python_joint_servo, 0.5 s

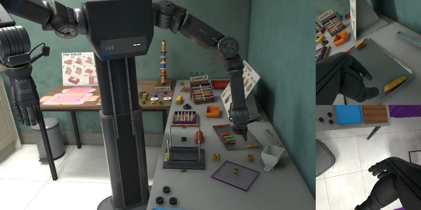R joints -42 129 21 99 119 -68 12, 422 -359 445, -70 -12 -71, 70 13 -71, 81, tips 13 -10 103, 18 89 104, 3 90 105, -11 90 102, -24 88 86. L joints 49 49 -119 59 -103 63 12, 292 507 58, 9 24 -97, 93 -37 -1, 10, tips 13 -24 105, 13 -55 105, 5 -37 62, -8 -34 55, -18 -33 50. Torso joints 903. Base. Camera 1219 -265 716, -87 32 -37, 36 93 -6
right.servo_j([-0.740, 2.256, 0.360, 1.732, 2.075, -1.180, 0.218])
right.gripper.move(0.081)
right.move_thumb(0.013, -0.010, 0.103)
right.move_index(0.018, 0.089, 0.104)
right.move_middle(0.003, 0.090, 0.105)
right.move_ring(-0.011, 0.090, 0.102)
right.move_little(-0.024, 0.088, 0.086)
left.servo_j([0.862, 0.850, -2.078, 1.038, -1.797, 1.107, 0.214])
left.gripper.move(0.010)
left.move_thumb(0.013, -0.024, 0.105)
left.move_index(0.013, -0.055, 0.105)
left.move_middle(0.005, -0.037, 0.062)
left.move_ring(-0.008, -0.034, 0.055)
left.move_little(-0.018, -0.033, 0.050)
torso.move(0.903)
base.move(0.000, 0.000, 0.000)

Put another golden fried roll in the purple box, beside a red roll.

right.servo_j([-0.741, 2.256, 0.361, 1.731, 2.076, -1.180, 0.217])
left.servo_j([0.819, 0.796, -2.070, 0.942, -1.780, 1.080, 0.177])
left.move_index(0.013, -0.054, 0.105)
